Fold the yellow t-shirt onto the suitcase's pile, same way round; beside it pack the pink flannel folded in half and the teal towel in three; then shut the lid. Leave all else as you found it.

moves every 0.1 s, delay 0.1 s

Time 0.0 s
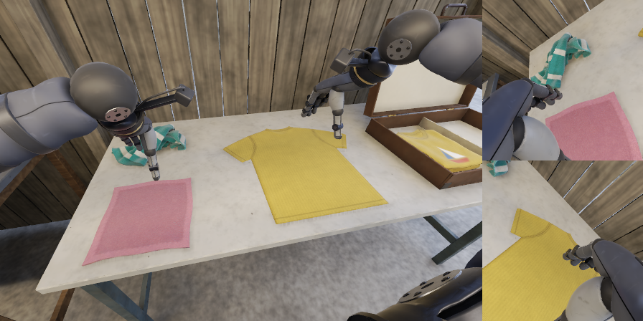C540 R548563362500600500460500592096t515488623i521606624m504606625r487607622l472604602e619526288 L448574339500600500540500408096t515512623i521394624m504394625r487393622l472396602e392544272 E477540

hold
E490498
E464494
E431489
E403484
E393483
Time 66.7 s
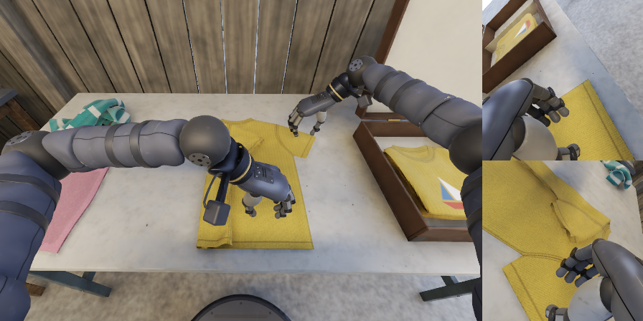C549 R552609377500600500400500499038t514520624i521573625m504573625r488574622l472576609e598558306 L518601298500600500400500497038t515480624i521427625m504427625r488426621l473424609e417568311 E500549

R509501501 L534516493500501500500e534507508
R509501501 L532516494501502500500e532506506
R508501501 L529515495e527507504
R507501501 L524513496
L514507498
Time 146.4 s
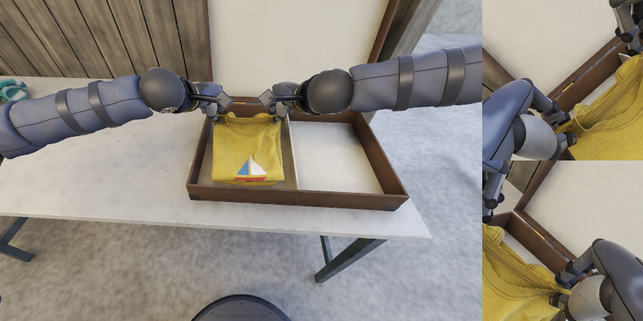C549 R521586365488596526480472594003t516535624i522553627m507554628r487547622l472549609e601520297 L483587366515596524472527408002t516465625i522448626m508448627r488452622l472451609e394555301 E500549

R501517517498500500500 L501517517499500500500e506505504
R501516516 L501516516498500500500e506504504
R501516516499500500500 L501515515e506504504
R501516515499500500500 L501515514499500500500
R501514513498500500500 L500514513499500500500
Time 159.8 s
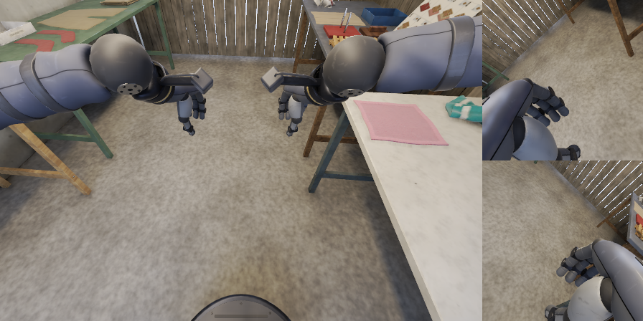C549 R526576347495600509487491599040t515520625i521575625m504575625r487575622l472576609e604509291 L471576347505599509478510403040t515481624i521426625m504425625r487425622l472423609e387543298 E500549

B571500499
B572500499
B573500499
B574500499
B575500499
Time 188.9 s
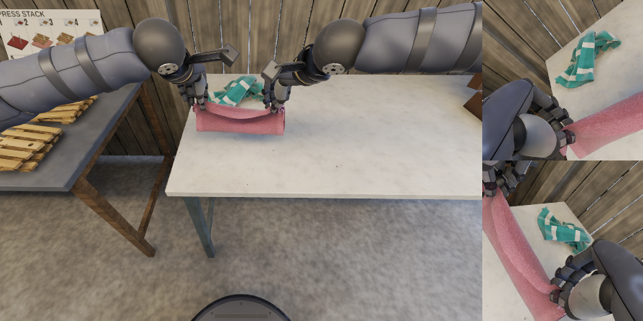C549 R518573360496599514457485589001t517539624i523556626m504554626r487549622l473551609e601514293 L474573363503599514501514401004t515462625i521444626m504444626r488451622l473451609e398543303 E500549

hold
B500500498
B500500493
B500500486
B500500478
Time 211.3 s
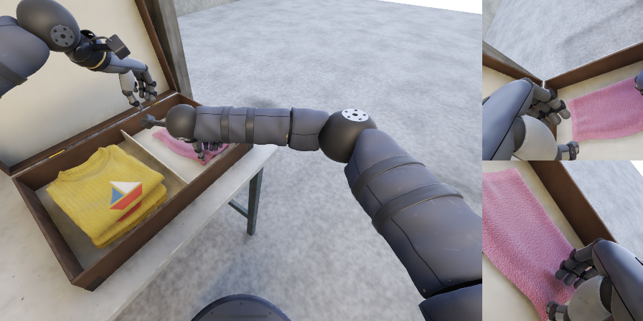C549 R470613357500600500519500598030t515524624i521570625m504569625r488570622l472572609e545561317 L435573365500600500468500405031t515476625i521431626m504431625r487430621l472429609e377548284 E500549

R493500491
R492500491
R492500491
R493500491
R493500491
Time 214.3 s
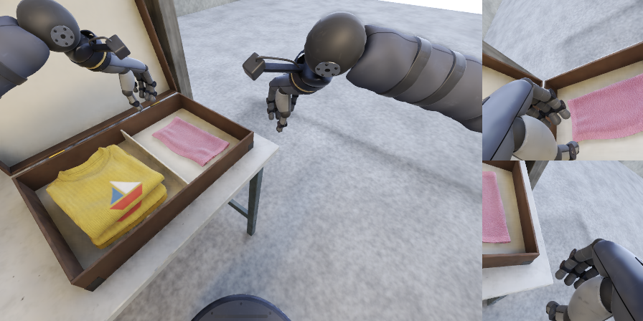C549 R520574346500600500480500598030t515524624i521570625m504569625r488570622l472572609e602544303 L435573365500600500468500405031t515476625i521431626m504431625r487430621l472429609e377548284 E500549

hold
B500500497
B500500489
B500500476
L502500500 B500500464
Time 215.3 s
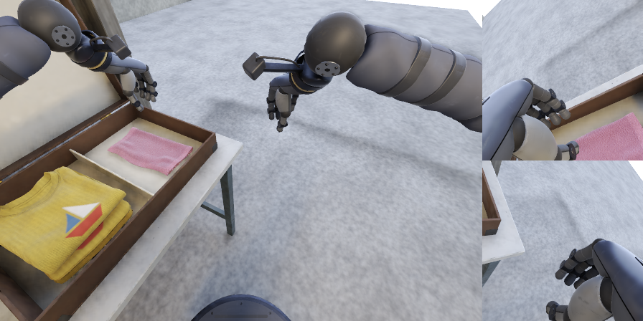C549 R520574346500600500480500598030t515524624i521570625m504569625r488570622l472572609e602544303 L436574365500600500468500405031t515476625i521431626m504431625r487430621l472429609e377548284 E500549

B500500424
L501500500 B500500423
B500500425
B500500430
B500500436
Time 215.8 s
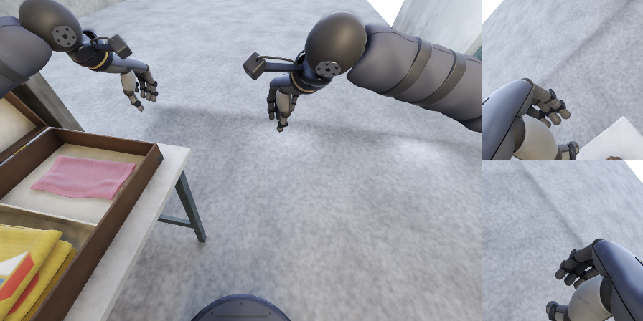C549 R520574346500600500480500598030t515524624i521570625m504569625r488570622l472572609e600544306 L436573365500600500468500405031t515476625i521431626m504431625r487430621l472429609e375548281 E500549

B500500443
L499499499 B500500453
B500500464
L498500500 B500500475
R498500500 B500500487
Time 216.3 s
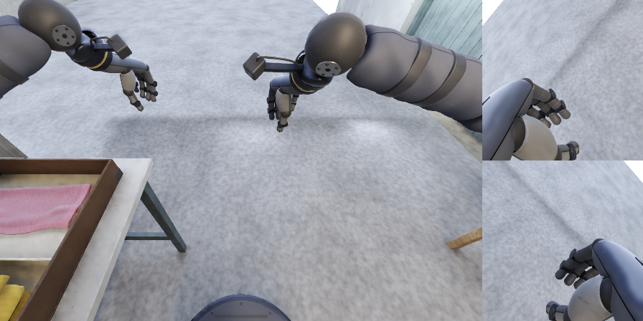C549 R520574346500600500480500598030t515524624i521570625m504569625r488570622l472572609e602544303 L436573365500600500468500405031t515476625i521431626m504431625r487430621l472429609e377548284 E500549

R498500500 L498500499 B499500497
L498500499 B495500501
B490500501
B484500501
B479500501
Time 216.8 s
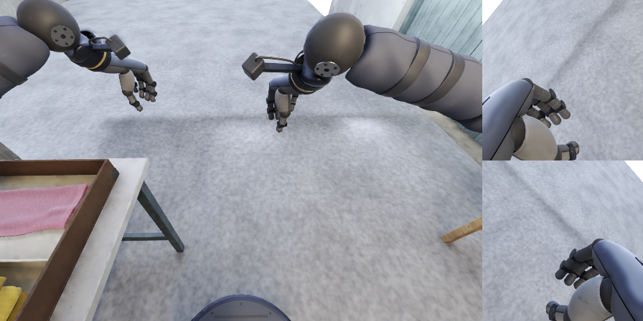C549 R520574346500600499480501598030t515524624i521570625m504569625r488570622l472572609e602544303 L435574365500600500468500405031t515476625i521431626m504431625r487430621l472429609e377548283 E500549

B475500501
B470500500
B465500500
B461500500
B457500501
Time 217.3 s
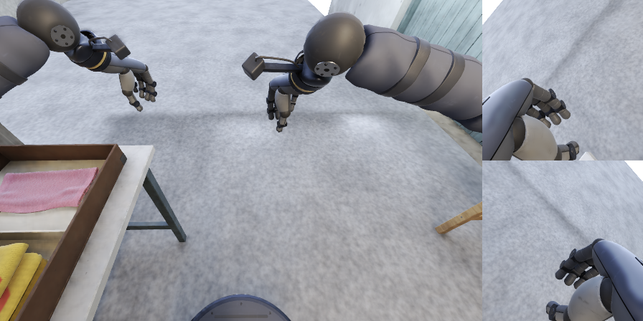C549 R520574346500600499480500598030t515524624i521570625m504569625r488570622l472572609e602544306 L435573365500600500468500405031t515476625i521431626m504431625r487430621l472429609e377548286 E500549

B453500501
B449500501
B445500500
R500499499 B441500500
B438500501
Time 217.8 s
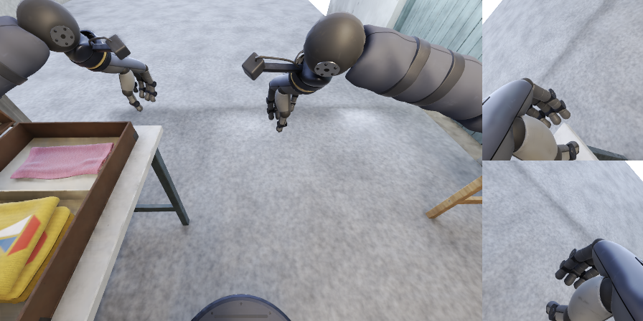C549 R520574346500600499480500598030t515524624i521570625m504569625r488570622l472572609e602544307 L435573365500600500468500405031t515476625i521431626m504431625r487430621l472429609e377548287 E500549

B436500501
B434500501
B431500501
B429500501
B428500501
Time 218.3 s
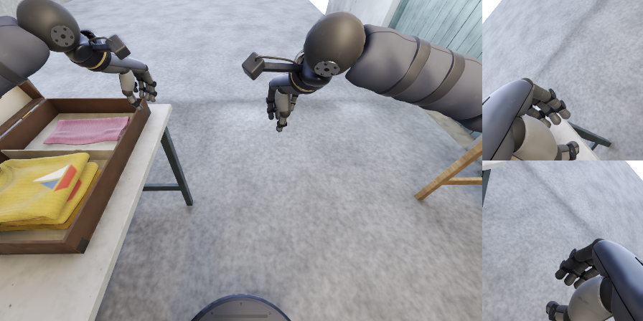C549 R520574346500600499480500598030t515524624i521570625m504569625r488570622l472572609e602544303 L435573365500600500468500405031t515476625i521431626m504431625r487430621l472429609e377548284 E500549

B427500501
B426500501
B426500501
B426500501
B426500501
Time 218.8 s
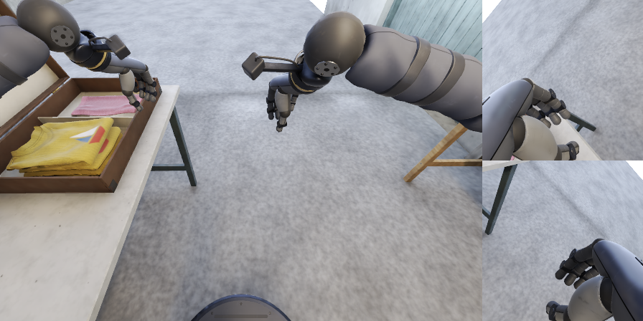C549 R520573346500600500480500598030t515524624i521570625m504569625r488570622l472572609e602544304 L435573365500600500468500405031t515476625i521431626m504431625r487430621l472429609e377548284 E500549

B426500501
B427500501
B429500500
B431500500
B432500501
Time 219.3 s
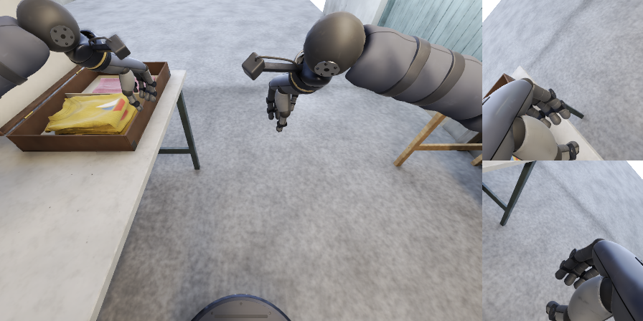C549 R520573346500600500480500598030t515524624i521570625m504569625r488570622l472572609e602544307 L435573365500600500468500405031t515476625i521431626m504431625r487430621l472429609e377548288 E500549

B434500501
B437500501
B441500501
B444500501
B447500500
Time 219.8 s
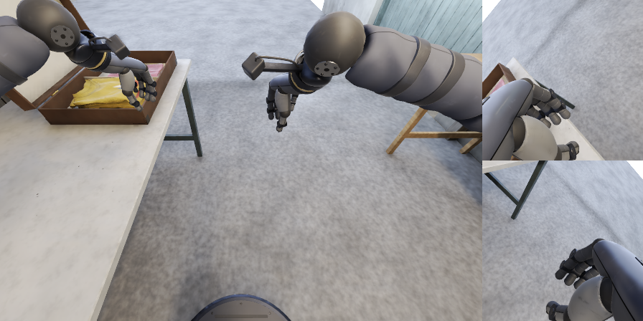C549 R520573346500600500480500598030t515524624i521570625m504569625r488570622l472572609e602544306 L435573365500600500468500405031t515476625i521431626m504431625r487430621l472429609e377548287 E500549

B450500500
B454500500
B459500501
B464500501
B468500501
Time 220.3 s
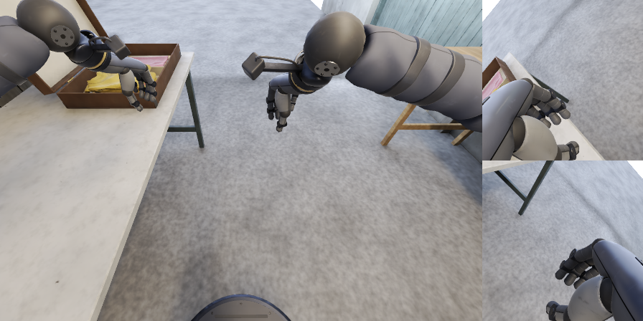C549 R520573346500600500480500598030t515524624i521570625m504569625r488570622l472572609e602544305 L435573365500600500468500405031t515476625i521431626m504431625r487430621l472429609e377548286 E500549

B472500500
B477500500
B482500500
B487500500
B493500500
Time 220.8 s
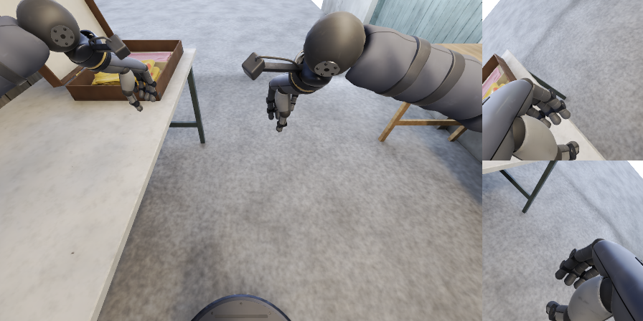C549 R520573346500600500480500598030t515524624i521570625m504569625r488570622l472572609e602544304 L435573365500600500468500405031t515476625i521431626m504431625r487430621l472429609e377548285 E500549

hold
B500500503
B500500510
B500500517
B500500524
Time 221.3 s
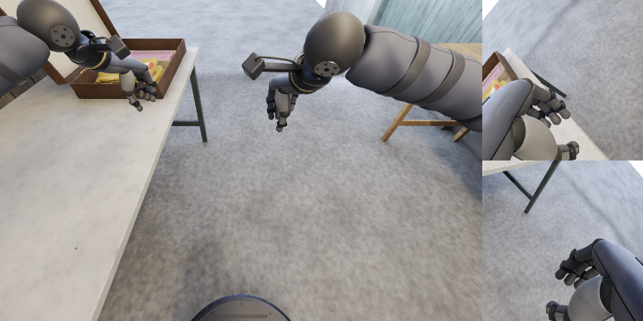C549 R520573346500600500480500598030t515524624i521570625m504569625r488570622l472572609e602544303 L435573365500600500468500405031t515476625i521431626m504431625r487430621l472429609e377548285 E500549

R499500500 B500500530
L499500500 B500500537
R499500500 B500500542
L499500499 B500500548
L499500499 B500500553
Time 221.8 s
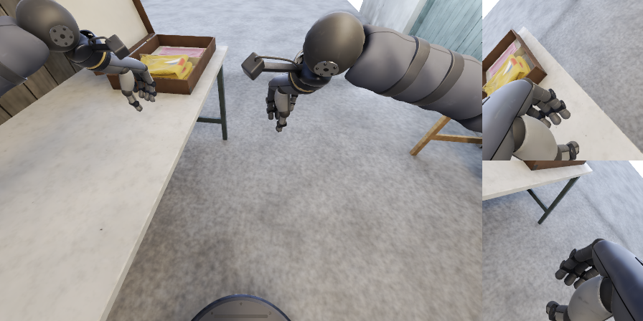C549 R519574346500600500480500598030t515524624i521570625m504569625r488570622l472572609e603544301 L435573365500600500468500405031t515476625i521431626m504431625r487430621l472429609e378548286 E500549

R499500500 L499500500500499500500 B500500558
L499500500 B500500563
B500500567
B500500571
B500500575
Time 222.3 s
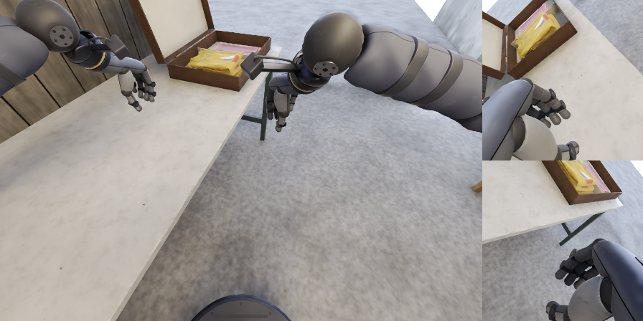C549 R519574346500600499480500598030t515524624i521570625m504569625r488570622l472572609e601544304 L435573365500600500469500405031t515476625i521431626m504431625r487430621l472429609e377548283 E500549

B500500578
B500500580
B500500581
L500500499 B500500583
B500500584
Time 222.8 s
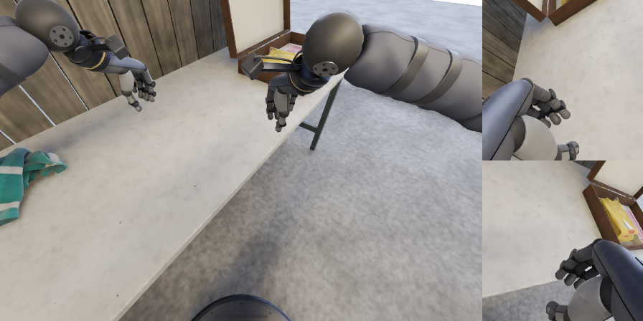C549 R519574346500600499480500598030t515524624i521570625m504569625r488570622l472572609e604544300 L435573365500600500469500405031t515476625i521431626m504431625r487430621l472429609e379548287 E500549

B500500585
B500500585
B500500584
B500500582
B500500580
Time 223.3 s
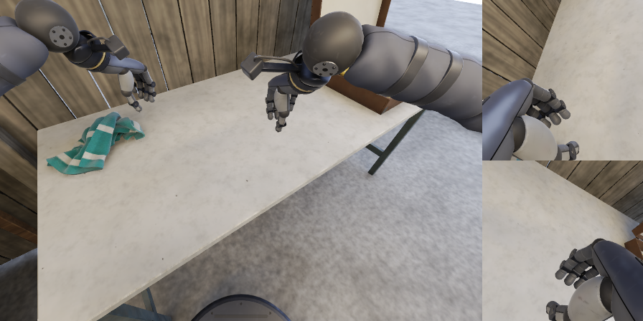C549 R519574346500600499480500598030t515524624i521570625m504569625r488570622l472572609e604544301 L435573365500600500469500405031t515476625i521431626m504431625r487430621l472429609e379548287 E500549

B500500578
B500500575
B500500572
B500500568
B500500564
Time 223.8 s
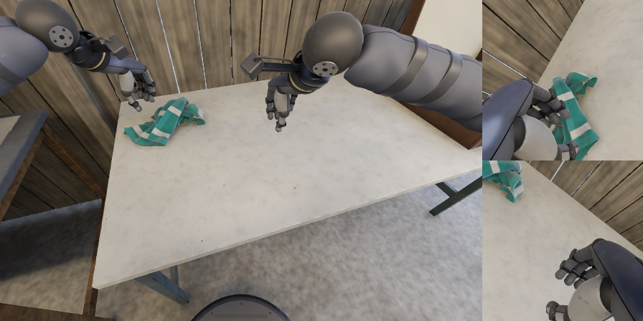C549 R519574346500600499480500598030t515524624i521570625m504569625r488570622l472572609e601544304 L435573365500600500469500405031t515476625i521431626m504431625r487430621l472429609e377548283 E500549

B500500559
B500500554
B500500548
L501499500 B500501543
B500501537
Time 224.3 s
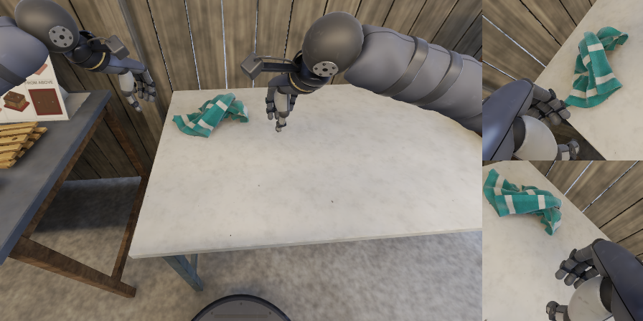C549 R519574346500600500480500598030t515524624i521570625m504569625r488570622l472572609e601544304 L435573365500600500469500405031t515476625i521431626m504431625r487430621l472429609e377548284 E500549

L501500501 B500501531
R501500500 B500501525
L501500500 B500501518
R502500499 L502500500500501500500 B500501511
B500501505
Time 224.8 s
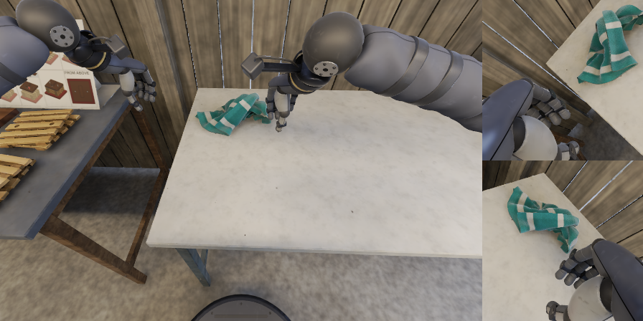C549 R520574346500600500480500598030t515524624i521570625m504569625r488570622l472572609e602544303 L436573365500600500468500405031t515476625i521431626m504431625r487430621l472429609e377548284 E500549

R501500500
hold
hold
hold
B501500504
B504500516
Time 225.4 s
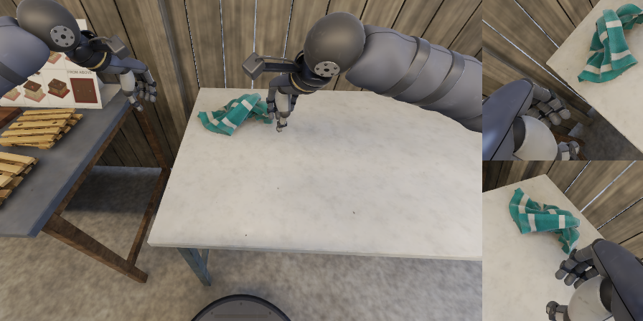C549 R520574346500600500480500598030t515524624i521570625m504569625r488570622l472572609e602544304 L436573365500600500468500405031t515476625i521431626m504431625r487430621l472429609e377548284 E500549

B508500534
R498500501 L497501500 B512501550
R497500501 B514501558
B514501557
B512501549
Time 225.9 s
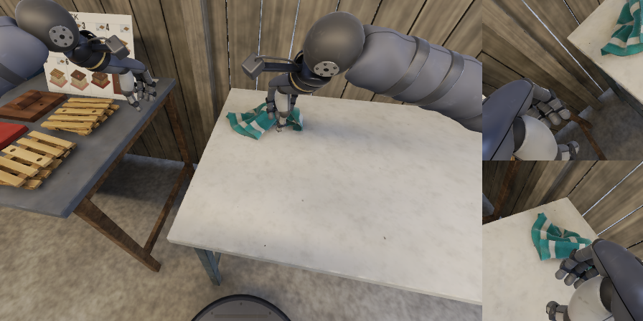C549 R519574346500600499480501598030t515524624i521570625m504569625r488570622l472572609e602544303 L435574365500600500468500405031t515476625i521431626m504431625r487430621l472429609e377548283 E500549

B509500537
B505500520
L501499500
R502500499 L502499500
hold
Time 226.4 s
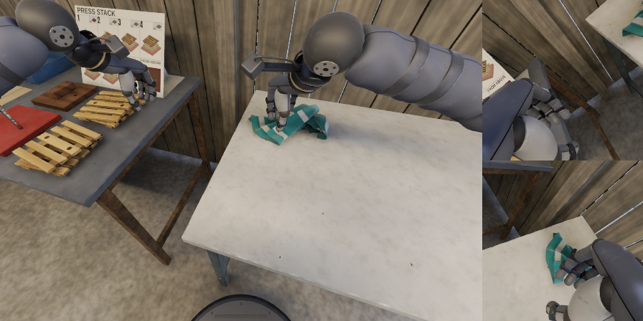C549 R520574346500600500480500598030t515524624i521570625m504569625r488570622l472572609e601544304 L435573365500600500468500405031t515476625i521431626m504431625r487430621l472429609e377548284 E500549

hold
hold
hold
L501500500
hold
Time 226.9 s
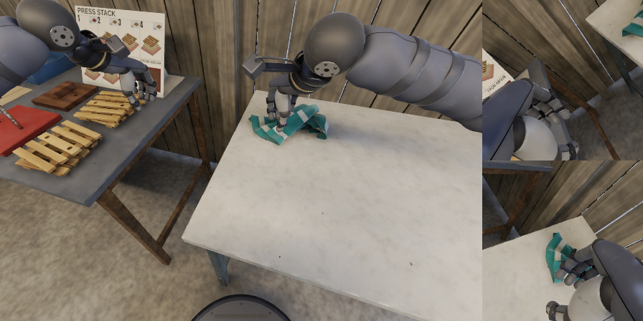C549 R520574346500600500480500598030t515524624i521570625m504569625r488570622l472572609e602544304 L436573365500600500468500405031t515476625i521431626m504431625r487430621l472429609e377548284 E500549

hold
Rt500499500i500501500m500501500r500501500l501502500
R500501502500496499500t500497500i500503500m500503500r500503500l501503500
R500501504500492499500
R501502505500490499500
R501502505501490498500
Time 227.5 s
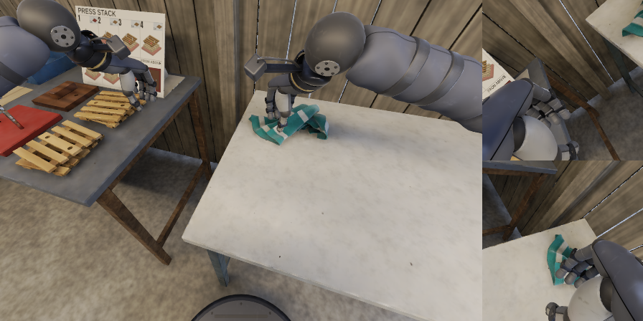C549 R520574347501600500470501596036t515522624i521572625m504572625r488573622l473574609e603545303 L436573365500600500468500405031t515476625i521431626m504431625r487430621l472429609e377548284 E500549

R500503506501489498500
R500503506500488498500
R500503506500488498500
R500503507501487498500
R500504507501486498500
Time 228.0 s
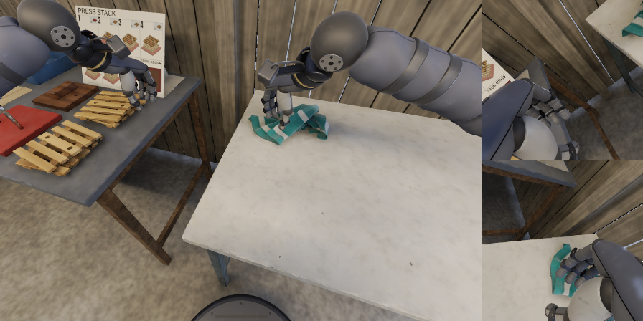C549 R520576351505600502450501586036t515521624i521572625m504572625r488573622l473574609e603547303 L436573365500600500468500405031t515476625i521431626m504431625r487430621l472429609e377548284 E500549

R501505507501486497500
R501505508501486497500
R500505508500485498500
R499506508500484498500
R500507508501484497500
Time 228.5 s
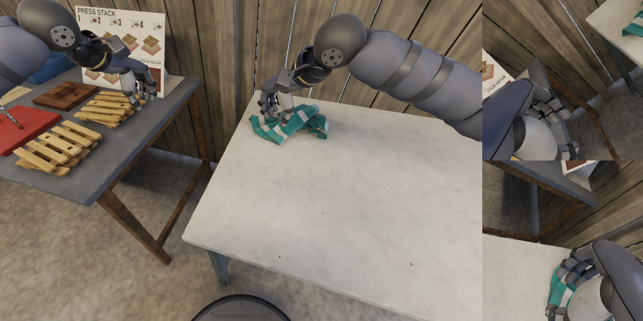C549 R520579355509599504428504569036t515521624i521572625m504572625r488573622l473574609e603550303 L436573365500600500468500405031t515476625i521431626m504431625r487430621l472429609e377548284 E500549

R500507509501484497500e497501502
R501507509501483497500
R501507509501483497500
R500508508501483497500
R500508509500483496500
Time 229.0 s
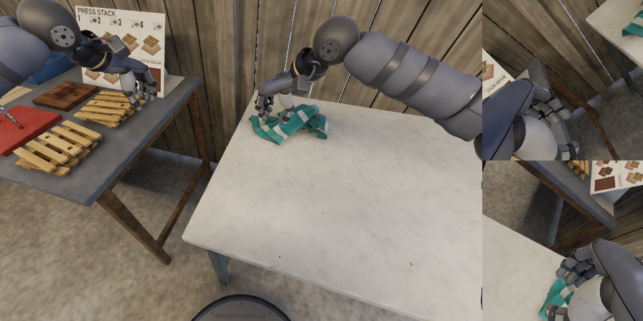C549 R520582360513599509411507546036t515521624i521572625m504572625r488573622l473574609e601552305 L436573365500600500468500405031t515476625i521431626m504431625r487430621l472429609e377548284 E500549

R500508509499483495500
R499508509499484494500
R499509509499484493500
R500510509499484493500
R500511510499485493500
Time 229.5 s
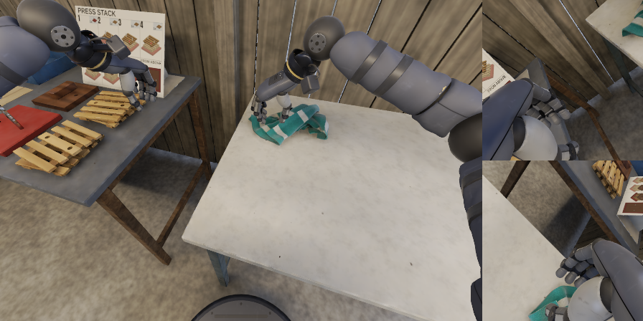C549 R520587365520597512403518516036t515521624i521572625m504572625r488573622l473574609e593553309 L436573365500600500468500405031t515476625i521431626m504431625r487430621l472429609e377548284 E500549

R500511509499485493500
R500511509499485493500
R500511509499485493500
R499511508499486493500
R499511508499486494500
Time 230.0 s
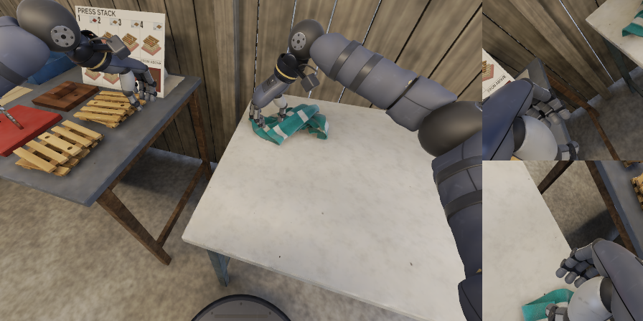C549 R520593370529594518406532486036t515521624i521572625m504572625r488573622l473574609e583553314 L436573365500600500468500405031t515476625i521431626m504431625r487430621l472429609e377548284 E500549

R500511508499487494500
R500512508499487494500
R500511508499488494500
R500510507499488495500e484497504
R500510506500489495500
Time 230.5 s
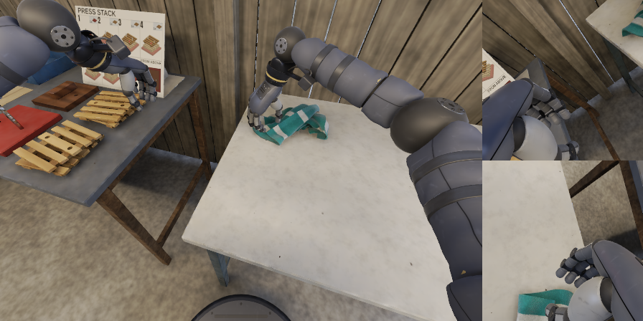C549 R521599375534591523416540463036t515521624i521572625m504572625r488573622l473574609e573553316 L436573365500600500468500405031t515476625i521431626m504431625r487430621l472429609e377548284 E500549

R500510506500490495500
R500509506499490495500
R499508506499491496500
R500508505500492497500
R500505503500495498500
